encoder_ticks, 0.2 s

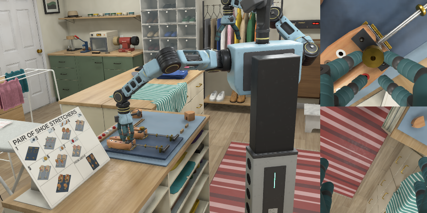R joints 134 -14 -120 35 146 -105 -45, 467 62 1375, 0 0 -100, 0 100 0, 112, tips 19 -66 131, 19 66 131, -19 66 131, -19 -66 131. L joints 68 130 -113 85 -69 53 147, 31 700 964, 0 0 -100, -93 -38 0, 23, tips 19 19 131, 19 -20 131, -19 -16 130, -19 14 130. Torso joints 825. Base. Camera -1479 617 1605, 95 -6 -31, -8 -100 -5
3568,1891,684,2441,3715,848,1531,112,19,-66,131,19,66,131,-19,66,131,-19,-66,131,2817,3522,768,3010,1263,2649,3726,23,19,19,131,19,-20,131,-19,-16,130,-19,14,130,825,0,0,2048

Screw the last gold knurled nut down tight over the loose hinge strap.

3569,1894,684,2446,3714,851,1532,112,19,-66,131,19,66,131,-19,66,131,-19,-66,131,2870,3517,768,3007,1206,2683,3362,8,19,14,130,19,-13,129,-19,-14,129,-19,12,129,827,0,0,2048
